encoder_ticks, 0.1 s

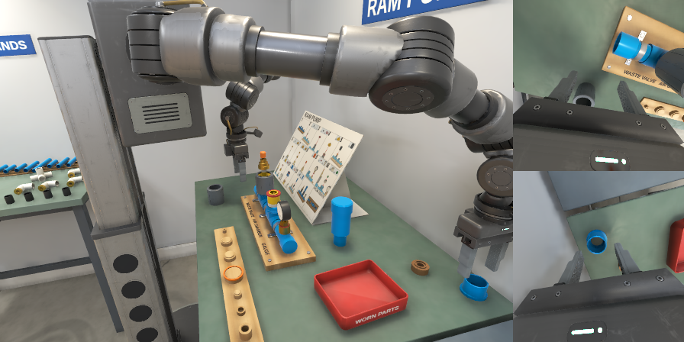R joints 84 36 -126 49 -56 21 26, 601 -492 66, -1 0 -100, -100 10 1, 57. L joints 85 1 -122 138 -71 -27 44, 264 112 103, 0 0 -100, -1 -100 0, 74. Torso joints 827. Base. Camera 60 -794 491, 26 89 -38, 95 -31 -6
3003,2458,617,2601,1414,2287,2346,57,3014,2059,657,3618,1240,1741,2544,74,827,0,0,2048

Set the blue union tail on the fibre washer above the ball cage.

2991,2446,613,2574,1421,2294,2343,57,3014,2058,657,3618,1240,1742,2545,74,826,0,0,2048
